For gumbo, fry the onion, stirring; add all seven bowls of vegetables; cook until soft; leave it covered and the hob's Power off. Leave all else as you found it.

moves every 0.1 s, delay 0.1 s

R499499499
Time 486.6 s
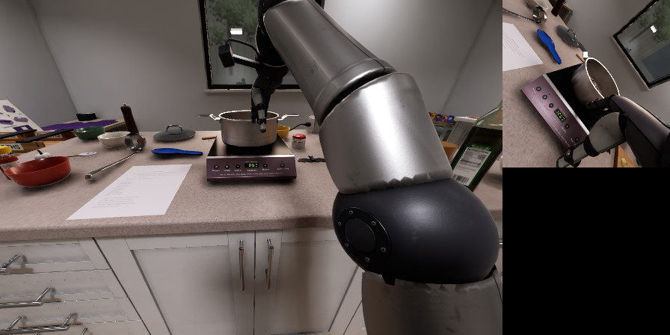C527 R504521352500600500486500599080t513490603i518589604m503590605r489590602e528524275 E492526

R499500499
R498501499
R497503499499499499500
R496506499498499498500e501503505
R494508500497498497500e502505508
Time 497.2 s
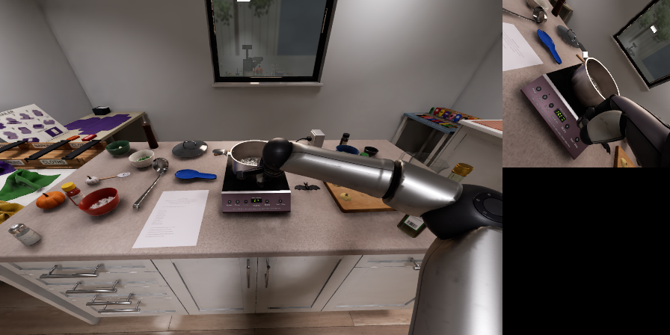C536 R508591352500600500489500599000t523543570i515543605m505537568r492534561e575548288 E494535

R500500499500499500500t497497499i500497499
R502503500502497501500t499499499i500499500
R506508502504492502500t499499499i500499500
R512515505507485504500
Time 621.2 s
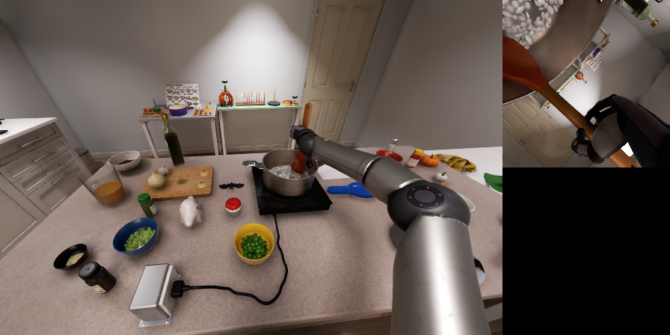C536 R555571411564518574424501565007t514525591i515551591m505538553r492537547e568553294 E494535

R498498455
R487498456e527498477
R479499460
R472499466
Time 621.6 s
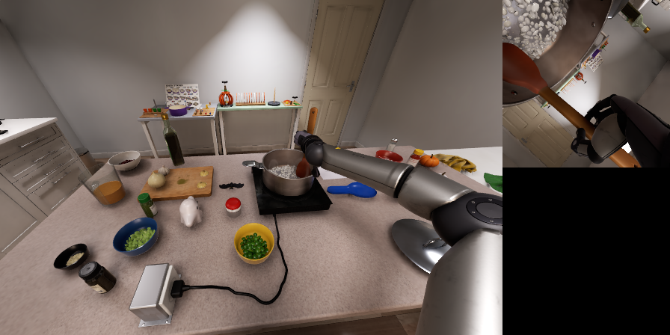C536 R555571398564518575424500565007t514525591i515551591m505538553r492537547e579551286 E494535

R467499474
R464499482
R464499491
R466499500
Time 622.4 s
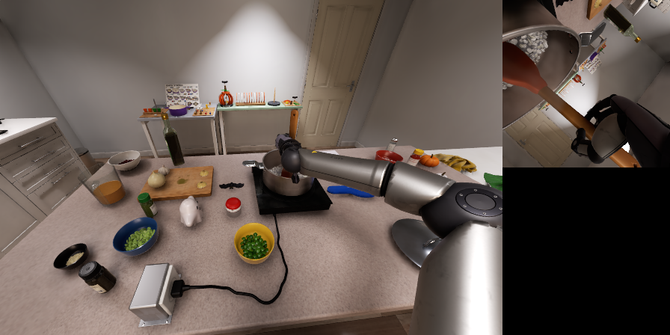C536 R537571392564518574424501565007t514525591i515551591m505538553r492537547e575547288 E494535

R493499522
R497499517
hold
hold
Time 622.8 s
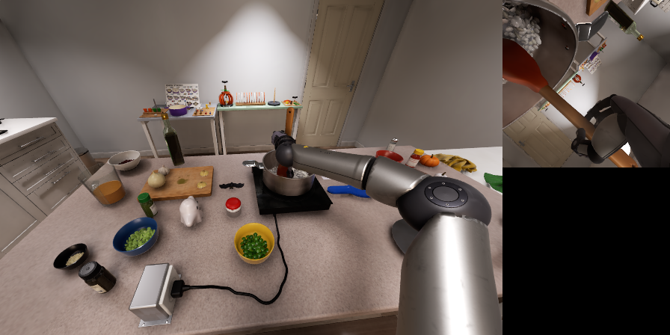C536 R535571398565518574424501565007t514525591i515551591m505538553r492537547e569548292 E494535

hold
Rt504523486i506478484
hold
hold
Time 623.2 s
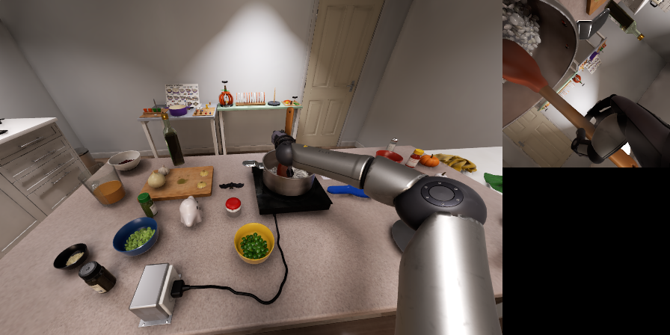C536 R535571399564518574424501565007t514525591i515551591m505538553r492537547e568548293 E494535

hold
hold
hold
hold
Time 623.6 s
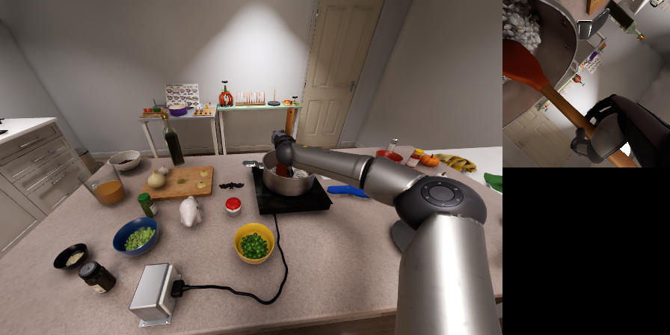C536 R535571399564518574424501565007t515525591i515551591m505538553r492537547e568548293 E494535

R499498500
R502498505
R505498511
R509499515
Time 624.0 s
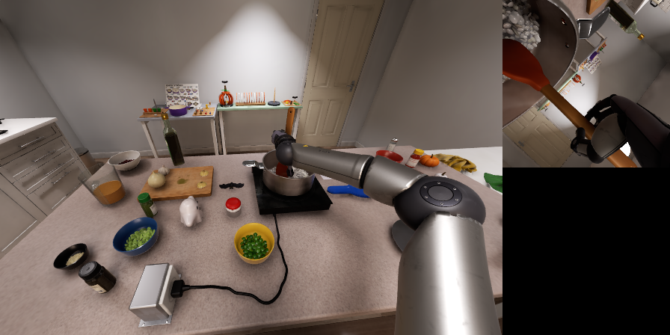C536 R535571400564518574424501565007t515525591i515551591m505538553r492537547e568548293 E494535

R512499515
R514499512
R516498508
R516498504
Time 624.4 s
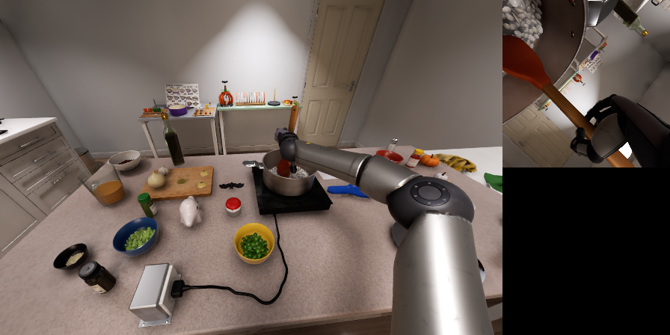C536 R539571405564518574424501565007t515525591i515551591m505538553r492537547e567550294 E494535

R516499500
R515499497
R513498494
R511498491
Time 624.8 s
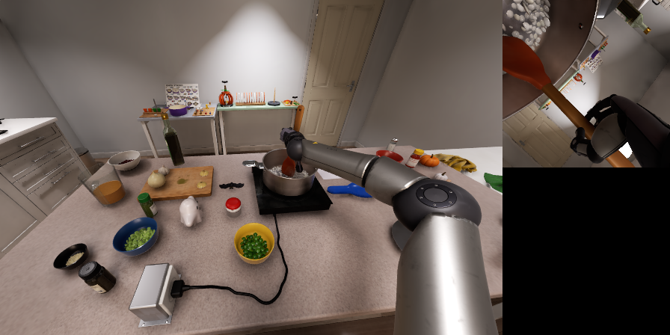C536 R544571405564518574424501565007t516525591i515551591m505538553r492537547e569550293 E494535

R508498488
R506499486
R503499485
R501499483e514501491
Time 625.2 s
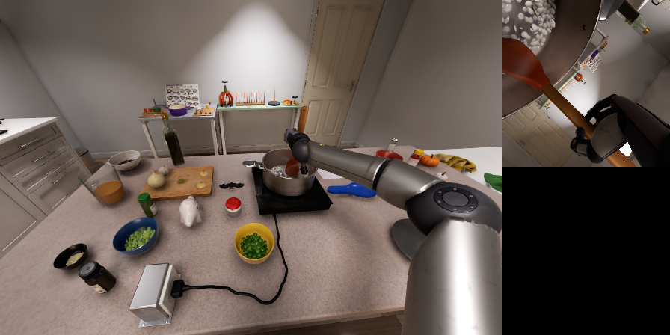C536 R547571403564518575424501565007t516525591i515551591m505538553r492537547e572550291 E494535

R498498482
R494499482
R490498482
R486498484
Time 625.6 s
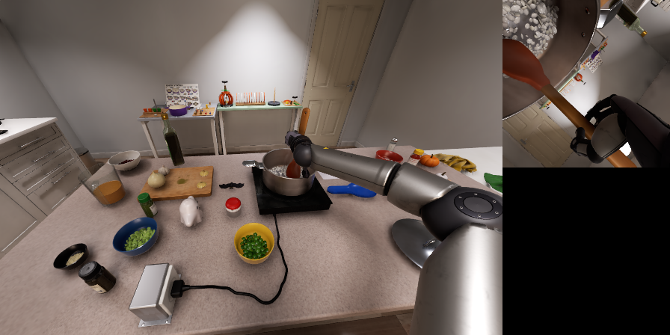C536 R547571398564518574424501565007t516525591i515551591m505538553r492537547e576550288 E494535

R482498485
R480499489t501523486i505478484
R477500492
R476499498
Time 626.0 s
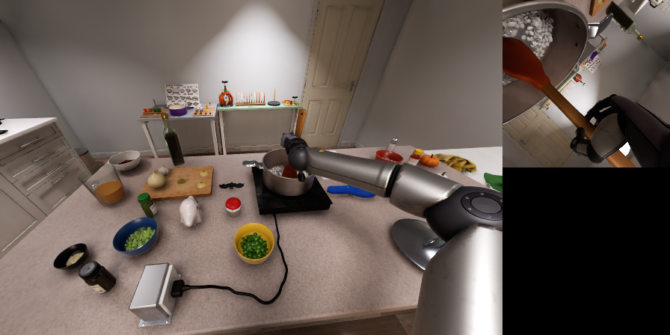C536 R542571393564518574424501565007t515525591i515552591m505538553r492537547e577549287 E494535

R476500503
R477499509
R480499515
R484499521
